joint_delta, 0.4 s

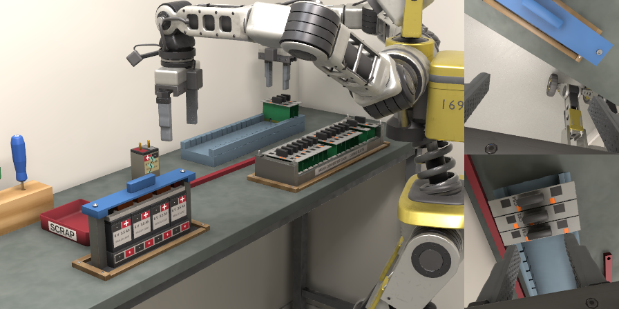R joints 105 63 -107 70 -83 90 -66, 485 -474 151, 0 0 -100, -95 32 0, 50. L joints -26 124 30 94 120 -87 20, 419 381 265, 0 0 -100, 0 -100 0, 110. Torso joints 422. Base. Camera -183 1695 687, 33 -89 -32, -94 -35 -1

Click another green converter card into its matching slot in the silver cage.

R498497500491498498494500
